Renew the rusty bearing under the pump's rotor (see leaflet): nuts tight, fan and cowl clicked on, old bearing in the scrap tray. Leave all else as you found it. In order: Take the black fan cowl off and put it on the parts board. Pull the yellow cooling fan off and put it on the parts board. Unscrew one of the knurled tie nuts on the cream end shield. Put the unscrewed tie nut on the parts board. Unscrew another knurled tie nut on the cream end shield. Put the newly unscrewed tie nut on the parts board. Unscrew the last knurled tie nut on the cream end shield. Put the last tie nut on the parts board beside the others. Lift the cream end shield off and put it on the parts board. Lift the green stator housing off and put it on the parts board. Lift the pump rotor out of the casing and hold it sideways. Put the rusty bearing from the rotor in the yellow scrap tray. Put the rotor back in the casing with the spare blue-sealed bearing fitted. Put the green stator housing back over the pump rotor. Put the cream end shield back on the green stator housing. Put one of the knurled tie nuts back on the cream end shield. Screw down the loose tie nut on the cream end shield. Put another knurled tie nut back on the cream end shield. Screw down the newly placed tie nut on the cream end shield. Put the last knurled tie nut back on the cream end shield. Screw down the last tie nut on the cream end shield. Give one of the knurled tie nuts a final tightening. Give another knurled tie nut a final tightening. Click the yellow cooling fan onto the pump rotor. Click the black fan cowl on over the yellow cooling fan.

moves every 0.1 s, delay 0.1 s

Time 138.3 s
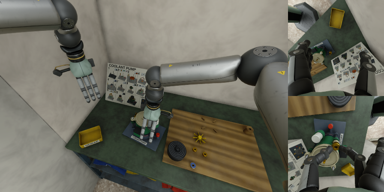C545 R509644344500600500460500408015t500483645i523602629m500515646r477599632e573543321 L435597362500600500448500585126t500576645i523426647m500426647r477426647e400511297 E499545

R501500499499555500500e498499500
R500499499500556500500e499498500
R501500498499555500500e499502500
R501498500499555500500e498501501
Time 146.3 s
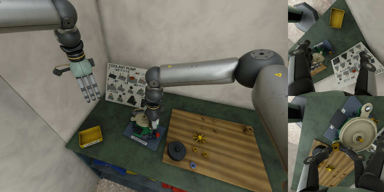C545 R509646345500600500468500595016t500482644i523602629m500516647r477599632e572545321 L435597362500600500448500585126t500576645i523426647m500426647r477426647e400511297 E499545

R500501498501446500500
R501501499500445500500
R501501499500445500500 L501499499
R500502499501445501500m500498499
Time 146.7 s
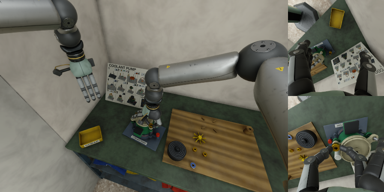C545 R509646345500600500411500546017t500482645i523602629m500517647r477599632e570540321 L435597363500600500448500585126t500576645i523426647m500426647r477426647e400511298 E499545

R500502498501445501500
R500501498500445500500m500498499e491488499
R500502498500445500500m500497499
R500502498501445501500e490486498
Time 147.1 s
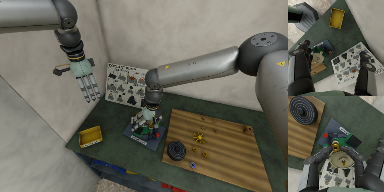C545 R509646345500600500405500468017t500482645i523602629m500517647r477599632e568535321 L435597363500600500448500585126t500576645i523426647m500426647r477426647e400511298 E499545

R500501498501445501500
R500502498500445500500e495497500
R500502498500445500500e499504501
R500502498500445501500e500503501
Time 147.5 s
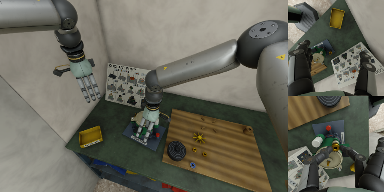C545 R509646345500600500458500409017t500482645i523602629m500516646r477599632e565530320 L435597363500600500448500585126t500576645i523426647m500426647r477426647e400511298 E499545

R500502498500446501500m500497500e501504501
R500502498501445500500
R500501498501445500500t500502500e499504501
R500501498500445500500
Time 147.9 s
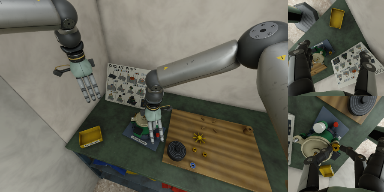C545 R509646345500600501536501407017t500482645i523602629m500517647r477599632e564529319 L435597362500600500448500585126t500576645i523426647m500426647r477426647e400511298 E499545

R501502498500445500500e499504501
R500502498500445500500e501507502
R501502498500445500500m500496499
R501502498500445500500e496499500
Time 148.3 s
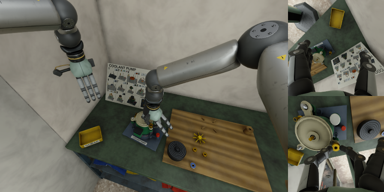C545 R509646345500600500592500462017t500482645i523602629m500517647r477599632e565530320 L435597362500600500448500585126t500576645i523426647m500426647r477426647e400511298 E499545

R501502498501445500500t500501499e501505501
R500502498500445501500
R501502498500445500500m500496498e499503501
R501501498501445500500m500495498
